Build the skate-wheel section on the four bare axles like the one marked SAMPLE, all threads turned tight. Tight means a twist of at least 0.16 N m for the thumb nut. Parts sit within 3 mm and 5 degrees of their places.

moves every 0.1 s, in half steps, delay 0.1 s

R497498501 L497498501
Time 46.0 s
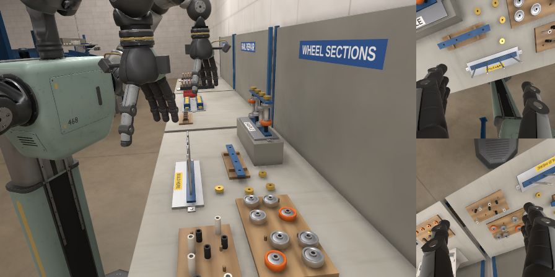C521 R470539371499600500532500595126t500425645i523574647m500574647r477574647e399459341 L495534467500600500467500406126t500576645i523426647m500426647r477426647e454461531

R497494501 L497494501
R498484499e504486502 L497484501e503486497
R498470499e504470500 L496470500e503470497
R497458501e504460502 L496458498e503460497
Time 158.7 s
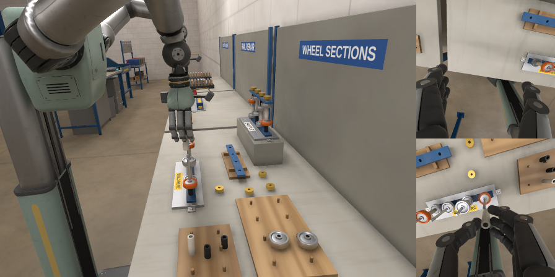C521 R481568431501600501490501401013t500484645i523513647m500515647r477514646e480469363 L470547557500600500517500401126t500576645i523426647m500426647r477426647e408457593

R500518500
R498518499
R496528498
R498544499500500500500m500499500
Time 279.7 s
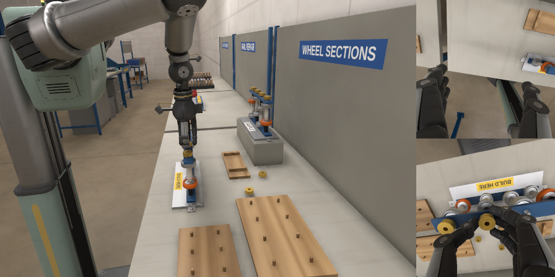C521 R480580450500600500522500598025t500480645i523515646m500522647r477514646e490477384 L470547557500600500517500401126t500576645i523426647m500426647r477426647e408457593

R498500499500612500500t500506499i500499500r500499500
R498500499501604498500t500508498i500498500m500491498r500498500
R499500497501564498500
R499500497500522500500m500493498
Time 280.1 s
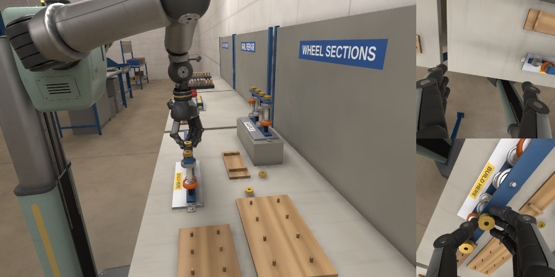C521 R479580450500600500579500561024t500481645i523514646m500522647r477513646e491479384 L470547557500600500517500401126t500576645i523426647m500426647r477426647e408457593

Rt500505498i500501500m500494498r500501500
Rt500503499
Rt500502499m500496499
Rt500501500i500499500m500499500r500499500
R499500497500498500500t500501500i500499500m500501500r500499500
R499500497500496500500t500500499i500500499r500501500
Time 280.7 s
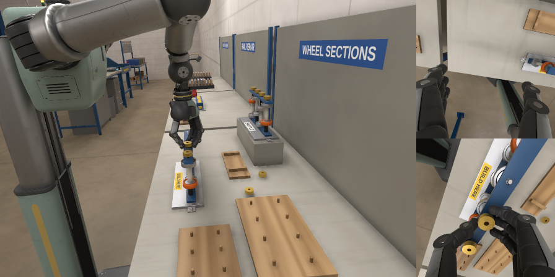C521 R479580450500600500580500560025t500479645i523514646m500522647r477513646e491479384 L470547557500600500517500401126t500576645i523426647m500426647r477426647e408457593

R499500497500490500500t500499500i500501500m500501500
R499498497500464500500i500502500m500501500r500502500e499488497
R499498497500434500500t500497500i500504501m500503500r500503500
R499498497500412500500t500493500i500509501m500506500r500509501
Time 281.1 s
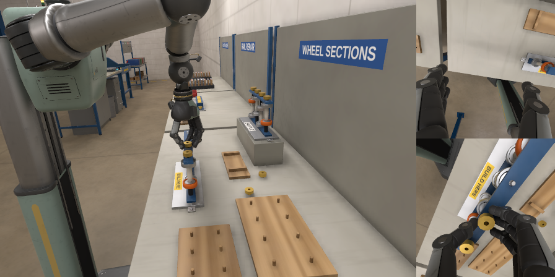C521 R480580450500600500566500575028t500478645i523515645m500523647r477514646e490478384 L470547557500600500517500401126t500576645i523426647m500426647r477426647e408457593

R499498497500398500500t500492500i500510501r500510501e497488501
R499500497500392500500t500495500m500502500r500509501
R499500497500390500500t500498499r500505500
R499498497500390500500m500498500e497486507
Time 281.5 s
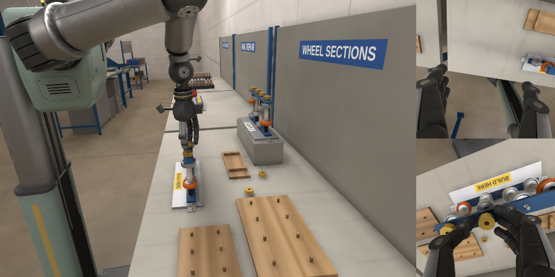C521 R480580450500600500496500600039t500472645i523525646m500528647r477524647e490476385 L470547557500600500517500401126t500576645i523426647m500426647r477426647e408457593

R499498497498390499500t500501500i500501500
R498498499498392499500r500501500
R500498500500390500500e496488509
R500500500500390500500
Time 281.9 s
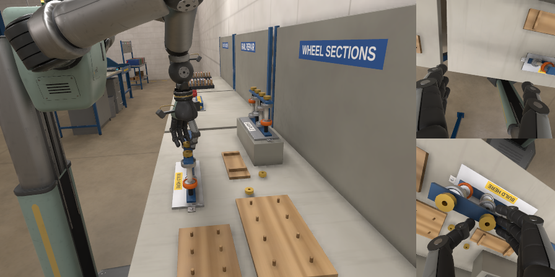C521 R480580450500600500423500564037t500472645i523526647m500527647r477526647e489472386 L470547557500600500517500401126t500576645i523426647m500426647r477426647e408457593

R498500499500392500500e496484509
R498498499500390500500
R499498497498390499500
R496500498498390499500e497486512
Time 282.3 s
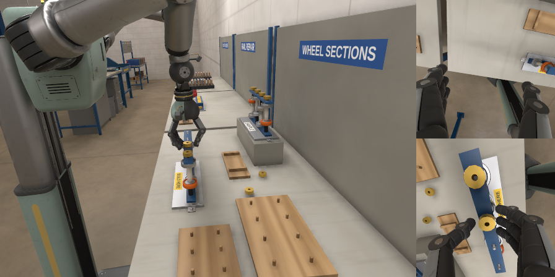C521 R480580451500600500401500487036t500473645i523526647m500526647r477526647e489469388 L470547557500600500517500401126t500576645i523426647m500426647r477426647e408457593

R498498499500390500500
R498498499500390500500
R496500498498390499500e496482509
R496498498498390499500
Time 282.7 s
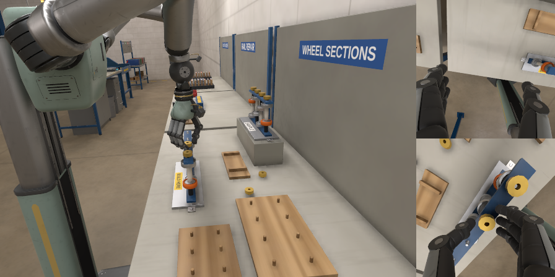C521 R480580451500600500443500418036t500473645i523526647m500526647r477526647e488465390 L470547557500600500517500401126t500576645i523426647m500426647r477426647e408457593

R496498498500390500500
R496500498500390500500e494484508
R496498498500390500500
R497498497498390499500
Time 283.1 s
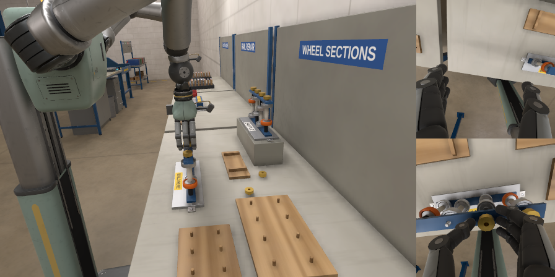C521 R480580451500600500523500403036t500473645i523526647m500526647r477526647e486462392 L470547557500600500517500401126t500576645i523426647m500426647r477426647e408457593

R497498497500392500500e494484510
R497500497500390500500
R497500497500390500500
R497498497498390499500
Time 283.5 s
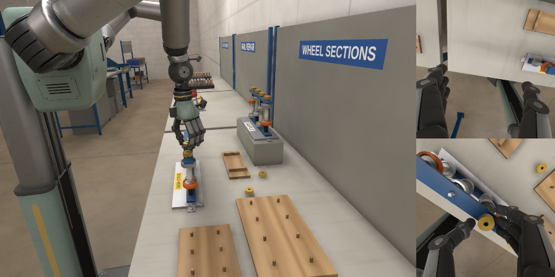C521 R479580451500600500587500451036t500473645i523526647m500526647r477526647e485458394 L470547557500600500517500401126t500576645i523426647m500426647r477426647e408457593

R498498495498398499500e492482514
R497500497500436500500
R499498497500478500500
hold
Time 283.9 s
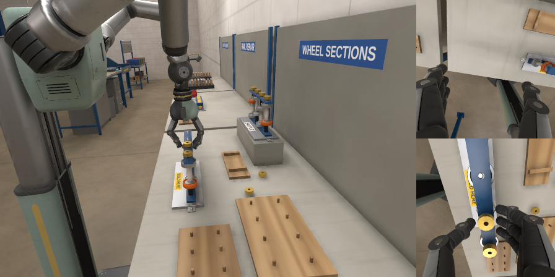C521 R479580450500600500600500508036t500473645i523526647m500526647r477526647e484456396 L470547557500600500517500401126t500576645i523426647m500426647r477426647e408457593

hold
R497500497500502500500t500502500i500498500m500497500r500498500
R497500497500504500500t500505500i500495500m500494500r500495500
Rt500505500
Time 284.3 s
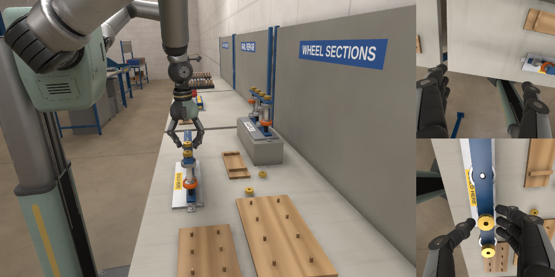C521 R479580450500600500600500508034t500473645i523525647m500525647r477525647e484456396 L470547557500600500517500401126t500576645i523426647m500426647r477426647e408457593

R498498499502508501500t500505500i500495500m500494500r500495500
R498498499502536501500t500505500i500495500m500498499r500495500
R498498499500566500500t500507498i500497499m500495498r500497499
R499500497500588500500t500518493i500492497m500489496r500492497
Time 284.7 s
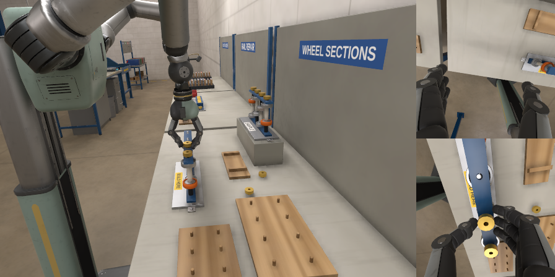C521 R479580451500600500599500488026t500479645i523519647m500522647r477519647e485457395 L470547557500600500517500401126t500576645i523426647m500426647r477426647e408457593

R499500497501604498500t500526487i500488495m500483494r500488495e507514492
R499498497501610498500t500523489i500491497m500485495r500491497
R502498496500610500500t500521490i500493498m500482494r500493498
R502498494502612501500t500518492i500498500r500498500e505516487
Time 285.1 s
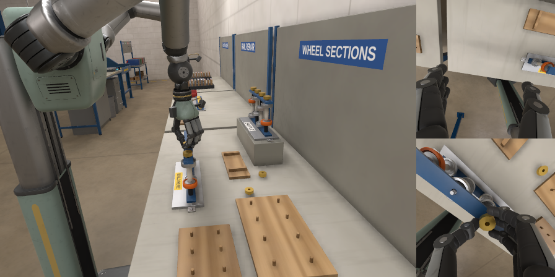C521 R479580451500600500564500423022t500483643i523509643m500523647r477509643e486461393 L470547557500600500517500401126t500576645i523426647m500426647r477426647e408457593

R502498494503612499500t500515494i500501501m500484496r500501501
R500498494501608498500t500512496i500503502m500486497r500503502
R500498494500610500500t500510497i500504502m500487497r500504502e506516492
R500498494502610501500t500508497i500504501m500488497r500504501
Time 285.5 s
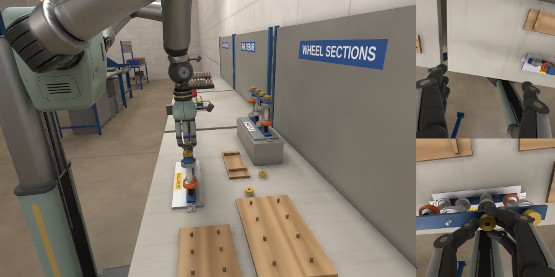C521 R480580451500600500485500401023t500482644i523509644m500522647r477509644e487464391 L470547557500600500517500401126t500576645i523426647m500426647r477426647e408457593

R500498494502610501500t500507497i500504501m500490497r500504501
R499500493500610500500t500505498i500504501m500491498r500504501e505512489
R498498495500610500500t500504498i500504501m500492498r500504501
R498498495501610498500t500507498i500502501m500490498r500502501
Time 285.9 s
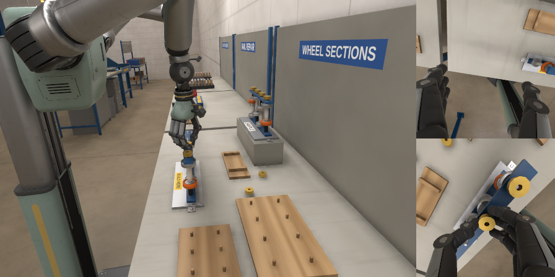C521 R480580451500600500417500444024t500480645i523514645m500522647r477514645e488468389 L470547557500600500517500401126t500576645i523426647m500426647r477426647e408457593

R500500496503612499500t500510497i500499500m500489497r500499500
R500500496502610501500t500513495i500497499m500488496r500497499e503514493
R498498495500610500500t500512496m500488497
R497498497500610500500t500511496m500489497
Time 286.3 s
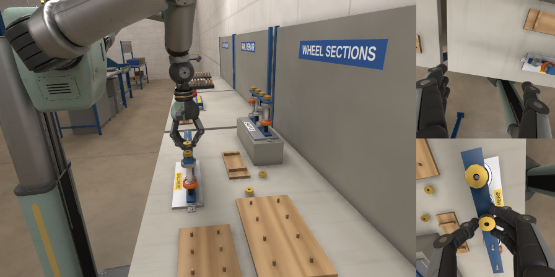C521 R480580450499600500403499524023t500481644i523513645m500522647r477513645e489471387 L470547557500600500517500401126t500576645i523426647m500426647r477426647e408457593

R497500497501610498500t500509497e505518493
R497498497501610498500t500507498i500501501m500489498r500501501
R497498497502610501500t500506498m500490498e502514496
R497500497502612501500i500502501r500502501
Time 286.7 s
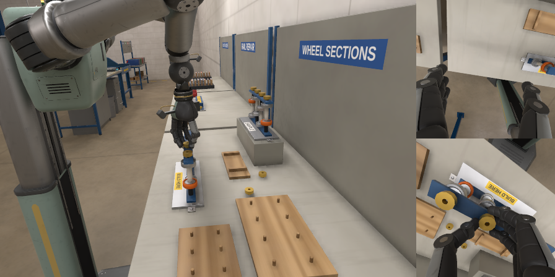C521 R480580450500600500452500588024t500481645i523513645m500522648r477513645e490475385 L470547557500600500517500401126t500576645i523426647m500426647r477426647e408457593

R497500497501610498500t500505498m500491497
R498500499501610498500t500503499i500502501m500492498r500502501e503510497
R498500499500610500500t500502500i500502501r500502501
R499500497500612500500
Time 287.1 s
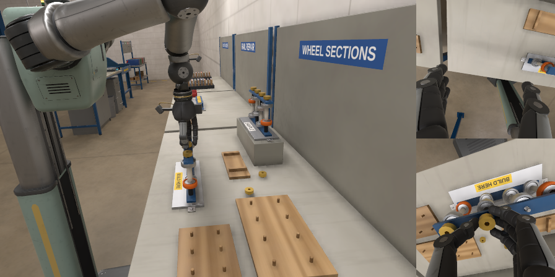C521 R480580450500600500533500594024t500480645i523515646m500522648r477515646e490478384 L470547557500600500517500401126t500576645i523426647m500426647r477426647e408457593

R499500497502604501500t500503499e502512496
R499500497502564501500i500501500m500493498r500501500
R498500495500522500500t500503499m500494499r500502500
Ri500502500
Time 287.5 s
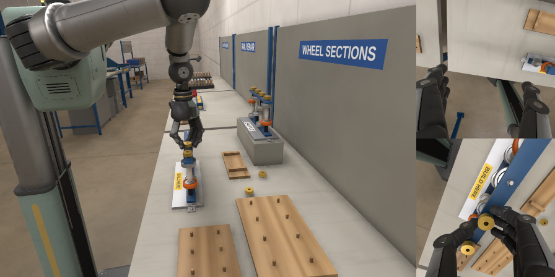C521 R479580450499600500580500560024t500479645i523516646m500521647r477516646e491479384 L470547557500600500517500401126t500576645i523426647m500426647r477426647e408457593

Ri500501500m500494498r500501500
Rm500495499
R499500497500498500500t500501500i500499500m500498500r500499500
R499500497500496500500t500499500m500501500r500499500
Ri500501500r500501500
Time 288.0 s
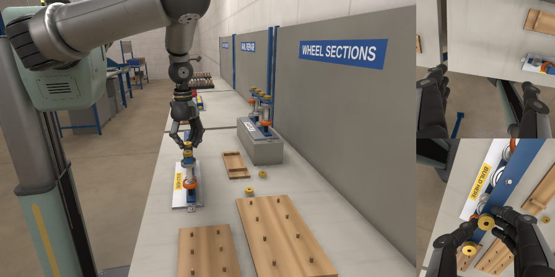C521 R479580450500600500580500560025t500479645i523517646m500522648r477517646e491479384 L470547557500600500517500401126t500576645i523426647m500426647r477426647e408457593

R497500497500490500500t500499500m500501500
R497500497500464500500t500499500i500502500m500501500r500502500
R499498497500434500500t500497500i500504500m500503500r500504500
R499498497500410500500t500494500i500508500m500507499r500508500
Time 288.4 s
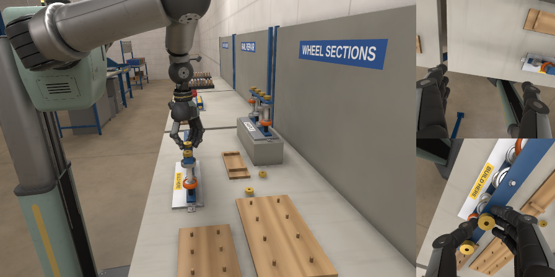C521 R480580450500600500567500574028t500478645i523518646m500523648r477518646e491479384 L470547557500600500517500401126t500576645i523426647m500426647r477426647e408457593

R499498497500396500500m500505499e497484503
R499498497500390500500m500501499
R499498497500390500500
R500498500500390500500e498484506
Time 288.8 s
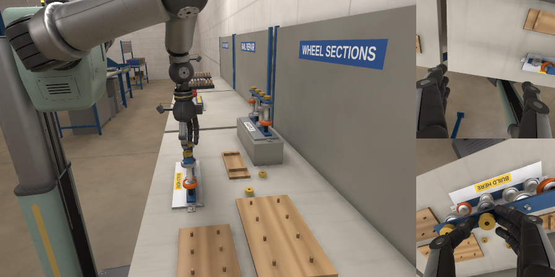C521 R480580450499600500496500600038t500473645i523525646m500528647r477525646e490476384 L470547557500600500517500401126t500576645i523426647m500426647r477426647e408457593

R500500500498388499500
R499500497499390497500
R498498499500390500500e497486507
R498498499500390500500
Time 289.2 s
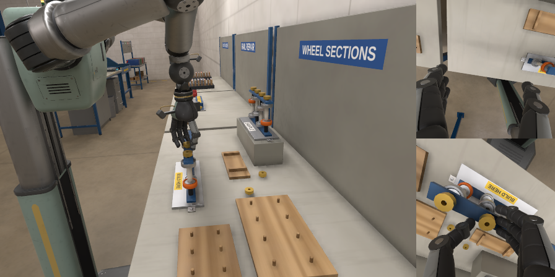C521 R480580450500600500423500564037t500472645i523526646m500527647r477526646e489472386 L470547557500600500517500401126t500576645i523426647m500426647r477426647e408457593

R498498499500388500500
R499500497500390500500e495486511
R501498498498390499500
R498498499498390499500
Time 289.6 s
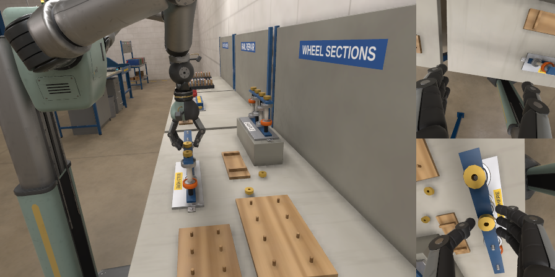C521 R480580450500600500401500486037t500472645i523526646m500527647r477526646e489469388 L470547557500600500517500401126t500576645i523426647m500426647r477426647e408457593

R496498500500388500500e496486509
R496498500500388500500
R496500498500390500500
R498500499500390500500e495486511
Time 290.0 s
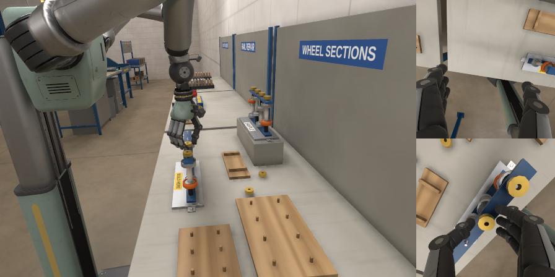C521 R480580451500600500445500417037t500472645i523526646m500527647r477526646e488466390 L470547557500600500517500401126t500576645i523426647m500426647r477426647e408457593

R499498497500390500500
R497498497498390499500
R494498498498390499500e494482515
R497500497500388500500
